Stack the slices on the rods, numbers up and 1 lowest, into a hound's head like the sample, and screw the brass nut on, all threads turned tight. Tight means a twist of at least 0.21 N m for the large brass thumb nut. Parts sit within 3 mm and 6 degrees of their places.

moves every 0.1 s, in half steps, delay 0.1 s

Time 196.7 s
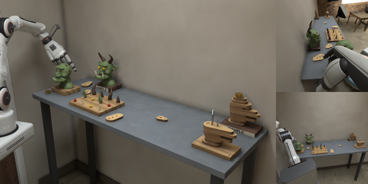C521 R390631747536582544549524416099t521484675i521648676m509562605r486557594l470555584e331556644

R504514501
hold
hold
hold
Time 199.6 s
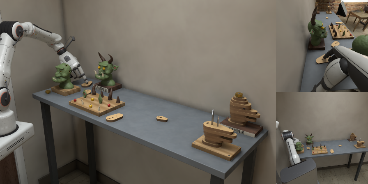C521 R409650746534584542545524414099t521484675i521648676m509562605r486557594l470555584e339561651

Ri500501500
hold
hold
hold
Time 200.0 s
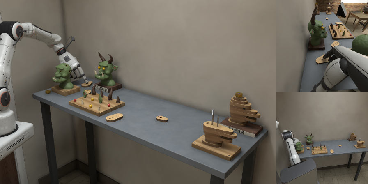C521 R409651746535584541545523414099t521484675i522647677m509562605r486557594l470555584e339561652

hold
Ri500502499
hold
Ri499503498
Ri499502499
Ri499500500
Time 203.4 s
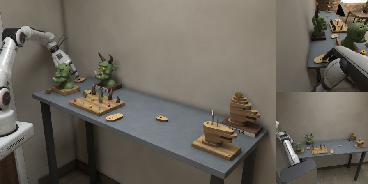C521 R392651766535584541545523414094t521484675i522637679m509562605r486557594l470555584e335572667

Ri499498500
Ri498499500
Ri498500499
Ri498501499
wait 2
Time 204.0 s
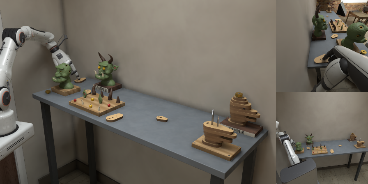C521 R392651766535584541546523414094t521484675i522638679m509562605r486557594l470555584e335572666

hold
Ri499499500
Ri499498501
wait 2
Ri500499500
hold
Ri500501499
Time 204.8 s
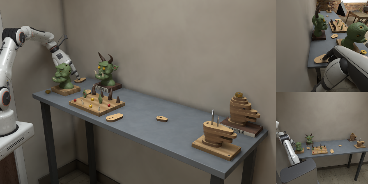C521 R392651766535584541546524414094t521484675i522638679m509562605r486557594l470555584e335572666

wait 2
Ri499499500
Ri499498501
Ri499497501
Ri499498500
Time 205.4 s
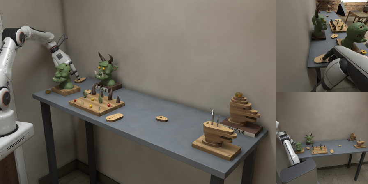C521 R392651766534584541545524414094t521484675i522638679m509562605r486557594l470555584e335572666

hold
Ri499499500
Ri499497501
hold
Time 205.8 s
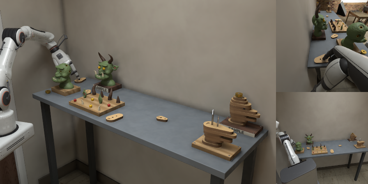C521 R392651766535584541545524414094t521484675i522637679m509562605r486557594l470555584e335572666

Ri499498501
hold
hold
Ri499500499
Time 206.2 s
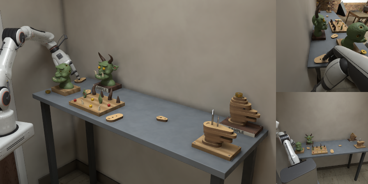C521 R392651766535584541545524414094t521484675i522637680m509562605r486557594l470555584e335572666

Ri499502499
Ri499503499
hold
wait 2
Ri500502499
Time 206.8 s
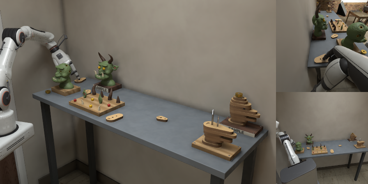C521 R392651766534584542546524414094t521484675i522638679m509562605r486557594l470555584e335572666

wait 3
Ri499500500
hold
Ri499499501
hold
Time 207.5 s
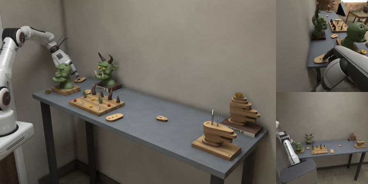C521 R392651766534584541545524414094t521484675i522638679m509562605r486557594l470555584e335571666

hold
Ri499501499
Ri499502499
Ri499504499
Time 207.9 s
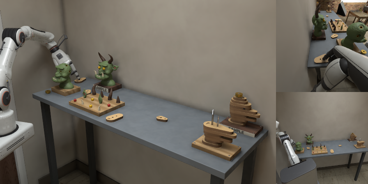C521 R392651766534584541545524414094t521484675i522638679m509562605r486557594l470555584e335571666

hold
Ri500503499
Ri500503498
Ri500505498
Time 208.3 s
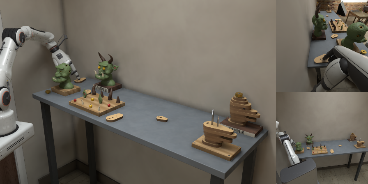C521 R392651766534584541545524414095t521484675i522640678m509562605r486557594l470555584e335571666

hold
Ri499502500
Ri499500500
Ri499499500
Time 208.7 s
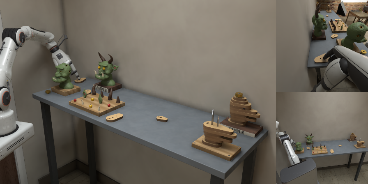C521 R392651766534584541545524414096t521484675i522642678m509562605r486557594l470555584e335571666

Ri499499500
Ri499498500
Ri499497501
hold
Ri500496501
R501492498
R501480498502498501500
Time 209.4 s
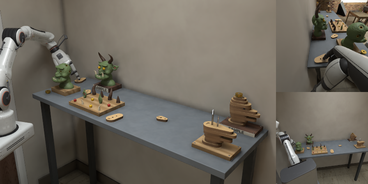C521 R392651766534584541545524414095t521484675i522639678m509562605r486557594l470555584e335571666

R505466493498490503500i499501500
R508458488492474509500i500508498
R512454486488460511500i500509498
R515454486488452511500i500507498
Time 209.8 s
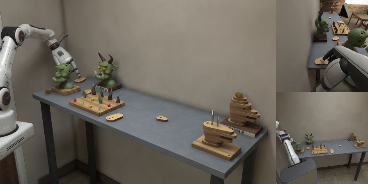C521 R392645765528586542553523418096t521484675i521641678m509562605r486557594l470555584e335568663

R515458486486448510500i500503499
R513462485488448504500
R511464484491448499500
R510464482495446497500
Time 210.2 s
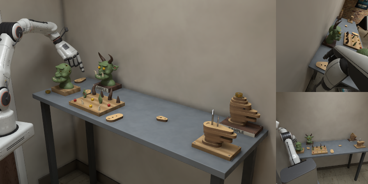C521 R394637762507592539579519442098t521484675i521645677m509562605r486557594l470555584e337561653

R511466484498446496500
R511470481499448494500
R510474478500448493500
R512476476502446494500
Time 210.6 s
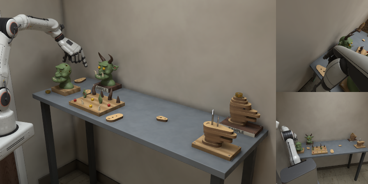C521 R396629758492593535598514483097t521484675i521645677m509562605r486557594l470555584e336553637

R514484473502448494500
R515498471502448494500
R512508472503448495500
R510514475503454495500
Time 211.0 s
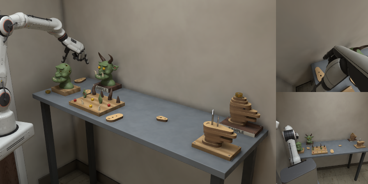C521 R398628753483594530597510524098t521484675i521645677m509562605r486557594l470555584e335550627

R509516480503458495500
R509518484502462497500
R507520486502464497500
R506522485501464496500
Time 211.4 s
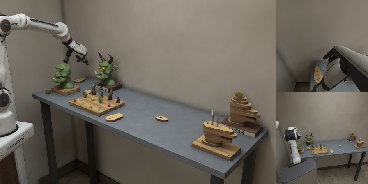C521 R400631749478594525584506553098t521484675i521645677m509562605r486557594l470555584e337549624

R505522486499466494500
R502526490497464491500
R500530490495462489500
R497534491496462488500
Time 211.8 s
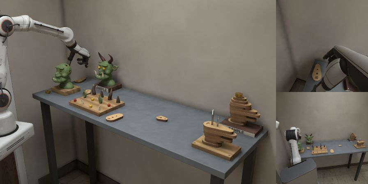C521 R401636746477596518570503572097t521484675i521645677m509562605r486557594l470555584e339550625

R496536492496468488500
R492534497497482493500
R493522500
R496510499500498500500
